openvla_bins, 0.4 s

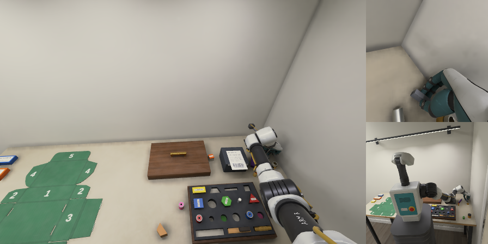R 468 179 851, -1 78 63, 90 -27 34, 6, tips 15 36 125, 24 58 126, 6 57 126, -10 40 60, -21 39 54. Base. Camera 706, 0 -77 -63

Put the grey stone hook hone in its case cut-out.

127 105 108 129 127 127 0 128 128 128 128 128 128 128 128 128 128 128 128 128 129 127 128 128 128
